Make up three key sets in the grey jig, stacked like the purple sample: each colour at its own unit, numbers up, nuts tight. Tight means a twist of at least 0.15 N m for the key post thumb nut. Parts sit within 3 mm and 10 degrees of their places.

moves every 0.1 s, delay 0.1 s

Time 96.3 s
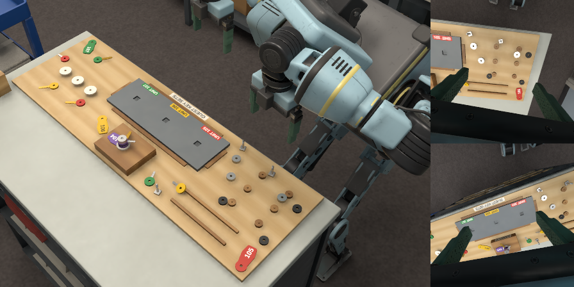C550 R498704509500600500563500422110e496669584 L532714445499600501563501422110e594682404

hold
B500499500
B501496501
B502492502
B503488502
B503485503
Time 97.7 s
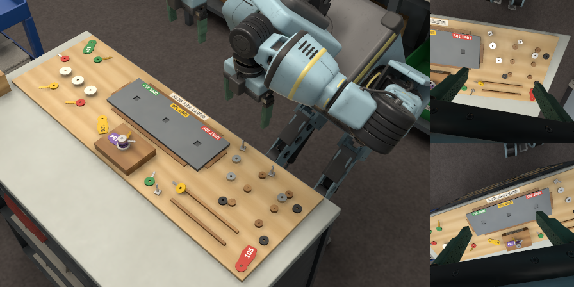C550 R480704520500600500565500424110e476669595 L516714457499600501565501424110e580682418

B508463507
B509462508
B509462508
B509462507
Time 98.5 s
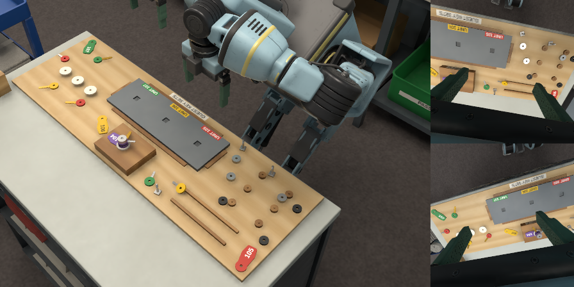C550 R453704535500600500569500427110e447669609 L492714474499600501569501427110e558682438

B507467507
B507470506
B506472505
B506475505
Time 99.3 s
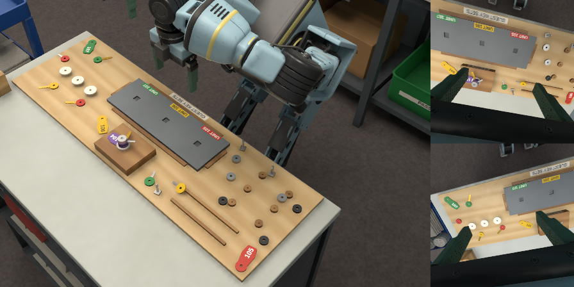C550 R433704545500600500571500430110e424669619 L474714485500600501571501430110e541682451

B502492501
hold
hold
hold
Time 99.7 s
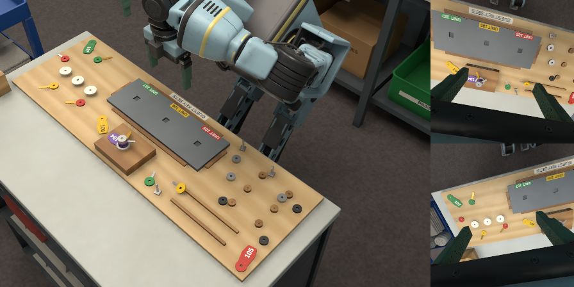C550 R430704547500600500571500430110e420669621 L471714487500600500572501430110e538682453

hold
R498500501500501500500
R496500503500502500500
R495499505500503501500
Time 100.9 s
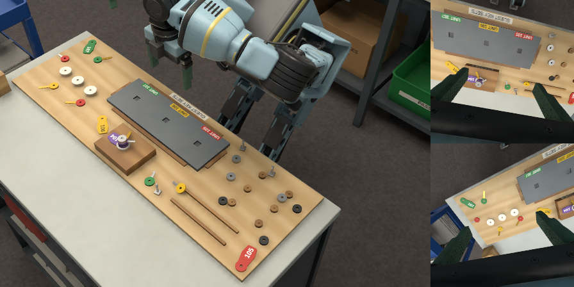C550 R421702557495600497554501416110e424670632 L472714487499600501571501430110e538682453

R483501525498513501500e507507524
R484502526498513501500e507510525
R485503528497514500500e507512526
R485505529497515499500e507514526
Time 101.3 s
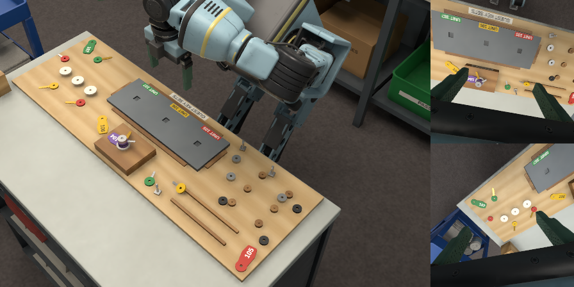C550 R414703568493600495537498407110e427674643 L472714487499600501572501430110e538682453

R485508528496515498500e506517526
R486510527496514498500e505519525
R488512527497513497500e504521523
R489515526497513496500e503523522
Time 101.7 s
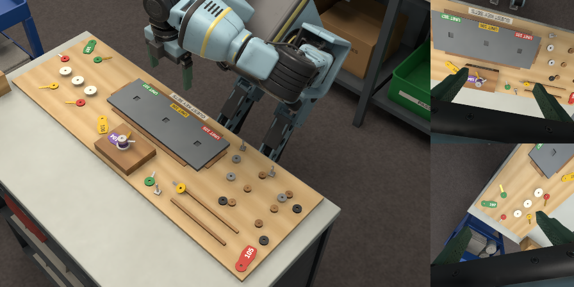C550 R408706580494599490515491402110e429681654 L472714487499600501572501430110e539682453

R490517523496513496500e502525520
R492519520497512496500e500526518
R494520517497510495500e498527515
R495522513497509494500e496528512
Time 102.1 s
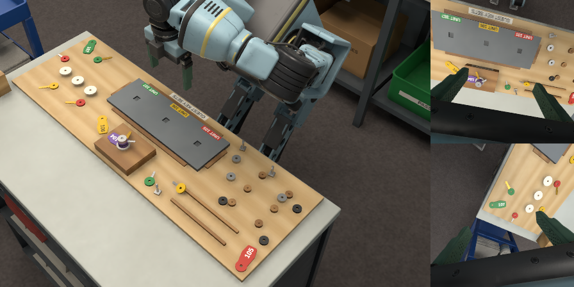C550 R404714590498599486495485401110e430693663 L472714487499600501572501430110e538682453

R496523509497508494500e495528509
R497523505498507495500e493528506
R499523501498506495500e491527502
R500523497499505494500e490525500
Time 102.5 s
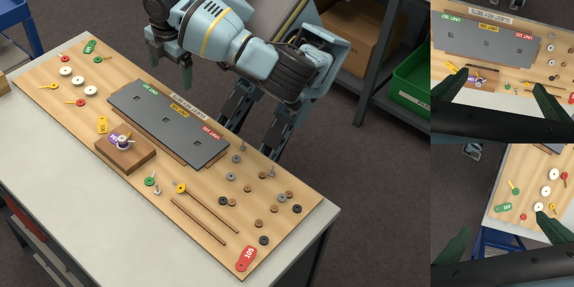C550 R402723594504598481482482403110e427705668 L472714487499600501571501430110e538682453

R501522494500503495500e488523496
R502520491500502496500e486523493
R503518489500502496500e485523491
R503516487501501497500e485518489
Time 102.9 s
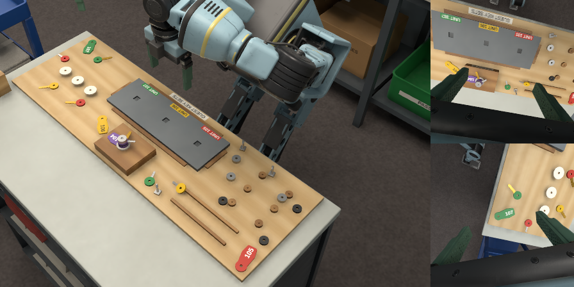C550 R402733592511597479475482405110e423716667 L472714487499600501572501430110e538682453

R504515485502500498500e484514487
R505513484502499498500e484511486
R505511484502499499500
R506510485503499500500
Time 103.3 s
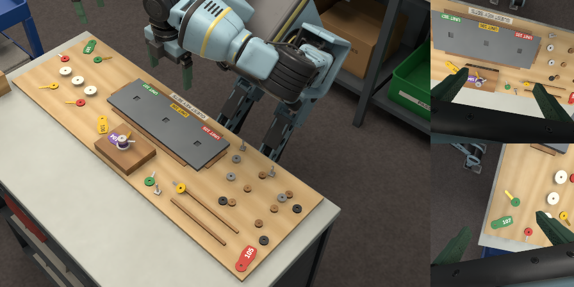C550 R404740586514597481474485405110e416723661 L472714487499600501572501430110e538682453

R506508485504498501500e486506483
R505506485504498502500e487501484 Le500498500
R505505486503499503500e490498486 Le500499501
R505504487503499503500e490498485
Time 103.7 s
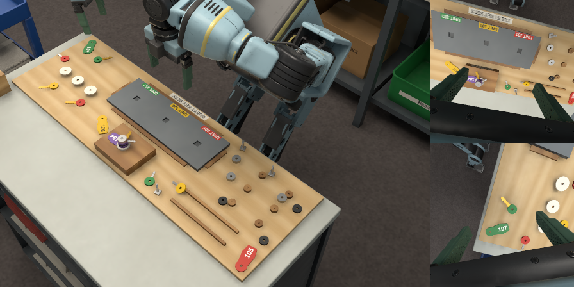C550 R407743579514598487476490403110e410725654 L472714487499600500571501430110e539681453

R505503489504499503500e491496486 Le501499501
R504503490504499503500e493494486
R504501491503499503500e494494488
R503501493503499503500e494495488
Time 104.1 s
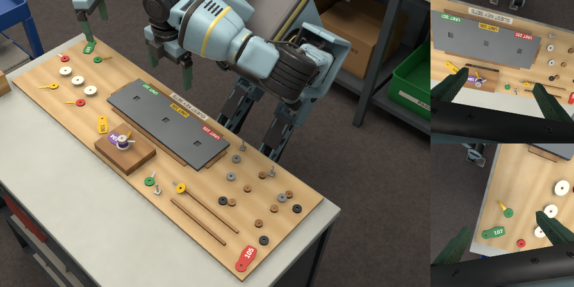C550 R409745574509599492478494403110e406723648 L472714487500600501572501430110e539681454

R503501494503499504500e496493490
R502500495503500504500e496493491
R502500496503500503500e497494494
R501500497502500502500
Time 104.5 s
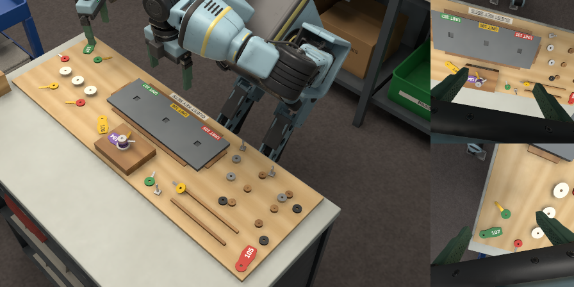C550 R410745571504600497479498402110e404720644 L472714487499600501572501430110e539681454

R501500497501500502500
R501500498501500502500
hold
hold
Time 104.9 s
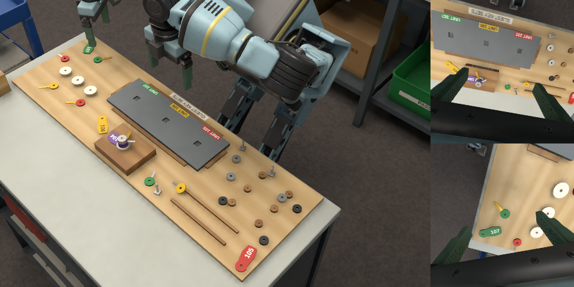C550 R411745570501600500479500402110e403719641 L472714487499600501572501430110e539681454

hold
R495506505500500500472 L499506494500497500460
R488514512 L497514487500492500460
R481523521 L495523478500487500460
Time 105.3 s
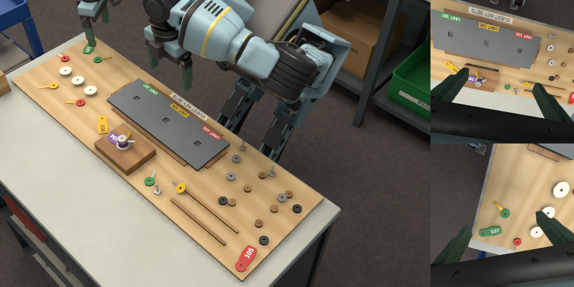C550 R410746571500600500479500402110e403719642 L472715486499600500573501431101e539681453

R475529528 L493529470500483500460
R473532530 L492535464500480500460
R474531528 L492540461500477500464
R480525522 L492542459500476500500
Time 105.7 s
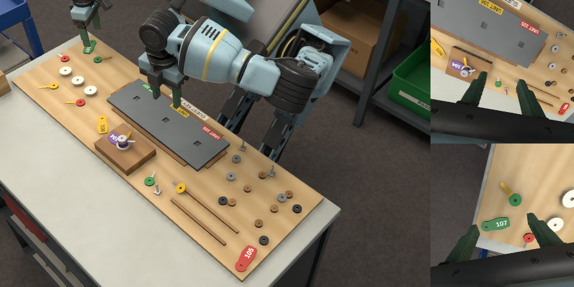C550 R400758582500600500479500402082e411725655 L469727474500600500587501451044e541688448

R487516515 L491541458500476500500
R493508507 L491541458500477500500e500517492
L491540459500477500500
R500500500 L492536463499479500500
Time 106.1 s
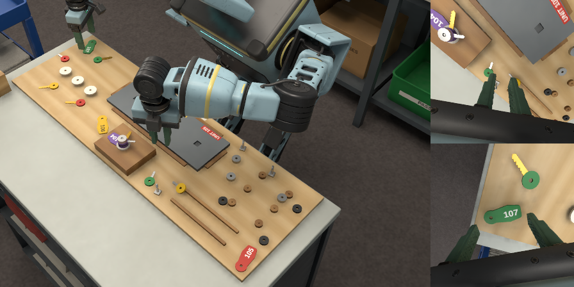C550 R394766589500600500480500402082e416727661 L465745455500600501599500485022e541697443

L494532469499482500500
L495523478500486501500
L497515485500491501500
L498507492500496500500
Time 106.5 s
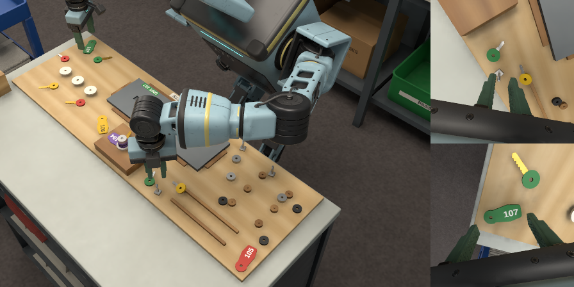C550 R393766589500600500480500402082e416727661 L462759442500600501599500513022e540704441

hold
hold
hold
hold
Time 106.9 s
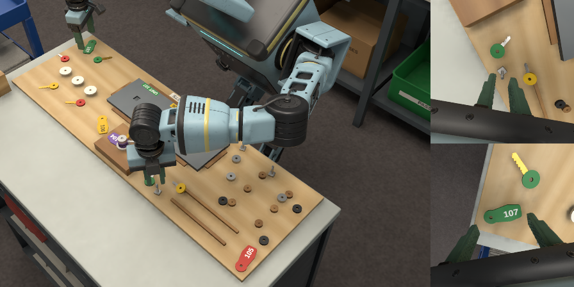C550 R394766589500600500480500402082e416727661 L462761440500600501599500516022e539705441

hold
L501508500
L501515499
L500517499
L500513500
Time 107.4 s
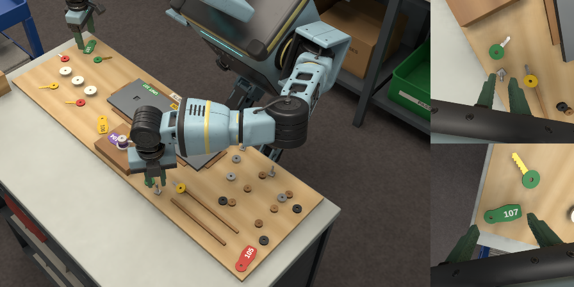C550 R394766589500600500480500402082e416727661 L462764440500600501599500516022e540707441

L500508501
L500503500
hold
hold
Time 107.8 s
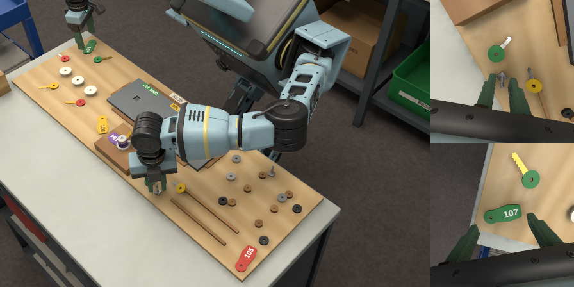C550 R394766589500600500480500402082e416727661 L462768439500600501599500516022e539708440

L500500500500500500478
hold
hold
hold
L500495501
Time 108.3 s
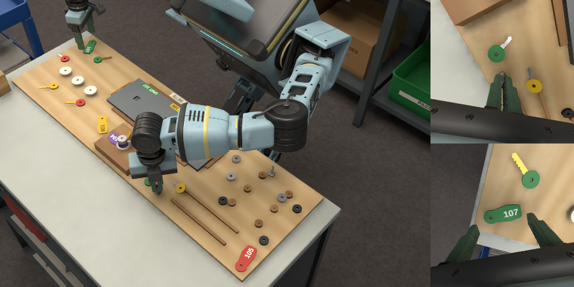C550 R394766589500600500480500402082e416727661 L462768439500600501599500516005e539708440

L499487503
L496482513500501500500
L492483528500502500500e492487507
L489482541499504500500e488484510
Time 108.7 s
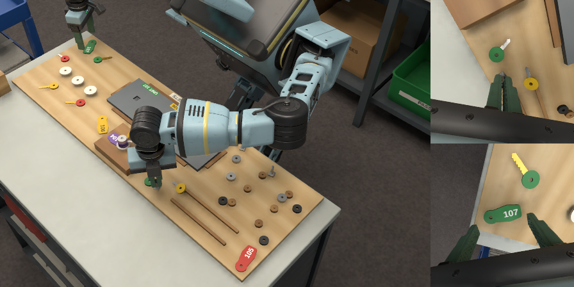C550 R394766589500600500480500402082e416727661 L461763442500600501599500516004e539706441

L487481549500505500500e485485512
L486482552500505500500e481487514
L485485553500504500500e477487517
L485489554500505500500
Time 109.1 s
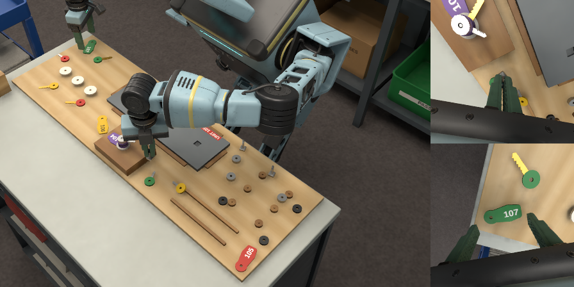C550 R394766589500600500480500402082e416727661 L456756462500600500600500509004e532700446

L485497555500505500500
L485505554501505500500
L485510554501505500500
L485512554500505500500e471500525
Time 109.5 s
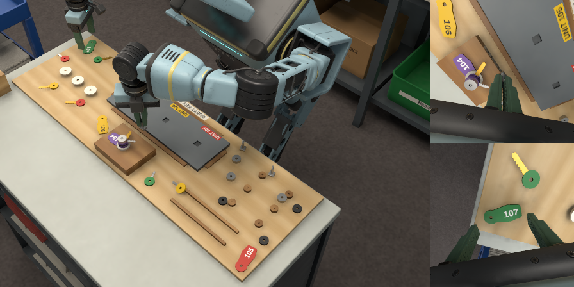C550 R394766589500600500480500402082e416727661 L449754486500600500600500502004e520697455

L485512554500505501500e471500528
L485512551500504501500e472504528
L487513545501504500500e475505527
L490512536501503500500e481505522
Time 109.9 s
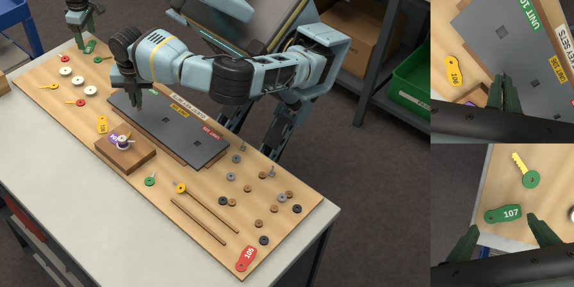C550 R394766589500600500480500402082e416727661 L443759509500600500600500495004e508698466

L493510525500502501500
L496506514
L498503505500501500500
hold
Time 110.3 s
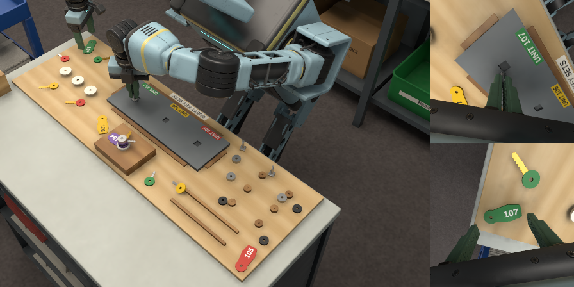C550 R394766589500600500480500402082e416727661 L440763521500600500600500491004e501700474

hold
hold
R500501500 L501500501
R501503499 L501500503
R502505499 L501501505
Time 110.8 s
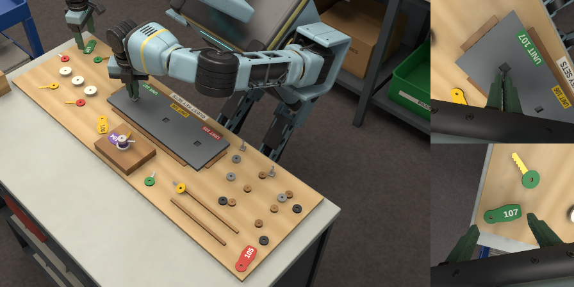C550 R394766589500600500479500402082e416727661 L440764521500600500600500491004e501700474

R502506499 L501501506
R502506499 L501501505
R502505499 L501501505
R501505499 L501502504
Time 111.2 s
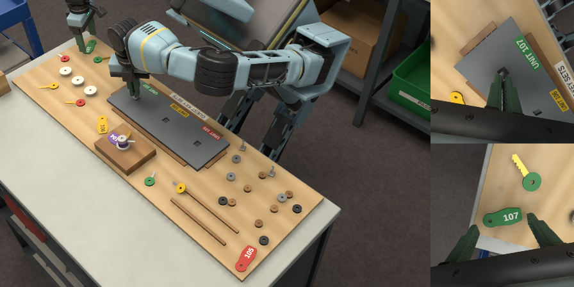C550 R394768588500600500480500402082e416727661 L440764524500600500600500491004e500700475

R501505500 L501503502
R500506500 L500505501
R500506500 L500506500
R500506500 L500504500
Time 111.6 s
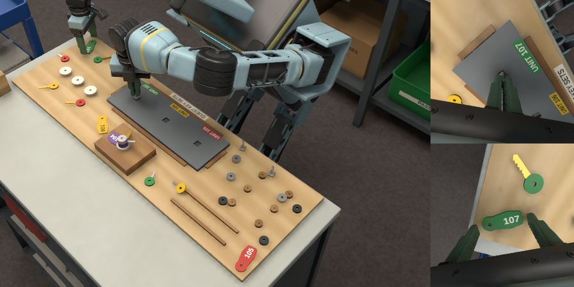C550 R395770588500600500480500402082e416727661 L440765525500600500600500491004e500701476

R500505500
R500504500
hold
hold
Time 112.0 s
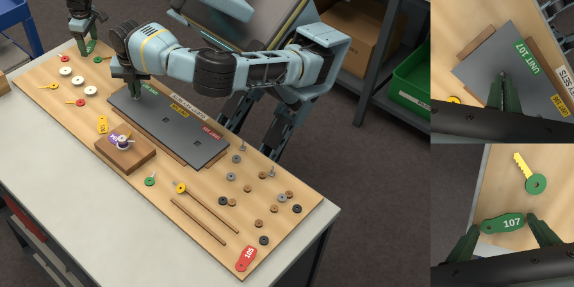C550 R395772588500600500480500402082e416727662 L440766525500600500600500491004e500701475

R500501500500500500482 L500501500500501500517
hold
hold
hold
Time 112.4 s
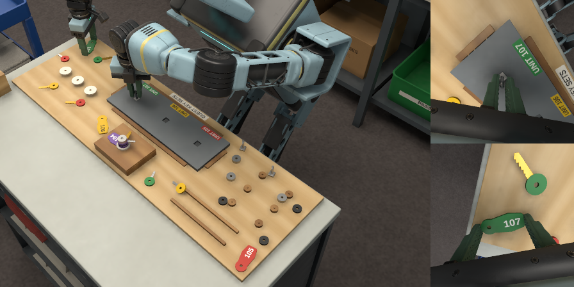C550 R395772588500600500480500402071e416727662 L441767525500600500599500490019e500701475

R501496499 L500494500
R502488497500502500500 L500485500
R507484489500511500490 L508480494500499500500
R515486478500522500500 L522483484500497500500
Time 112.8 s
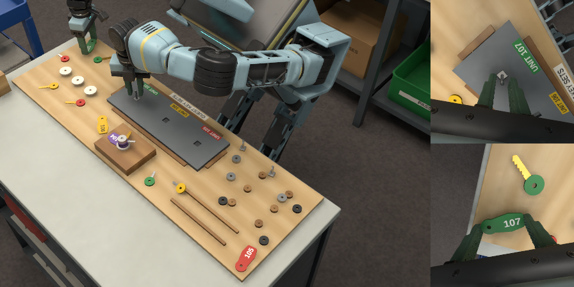C550 R395770587500600500478500402071e416727661 L441764525500600500599500490021e500700476

R521489469500531500500 L535489473500496501500
R525491464501536500500e478492469 L544495467500495500500e539488462
R526492463500538500500 L547498465500495500500e543490463
R525492463500538500500 L548500466500495500500e545494465
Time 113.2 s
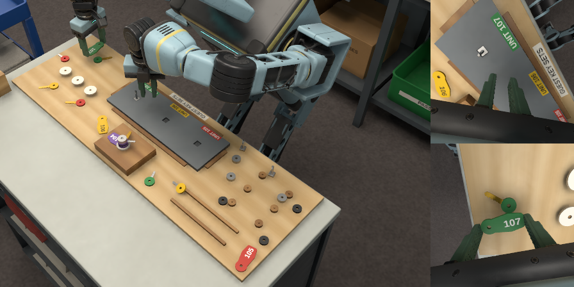C550 R404765575500600500440500420071e408725651 L454758515499600500600501496021e512695463

R526494463500539499500 L549501465500495499500e548499466
R526493461500540500500 L549501464500494499500e552500469
R527493460500540500500 L550501463500494499500e557502472
R527492460500541500500 L551500463500494499500e561505475
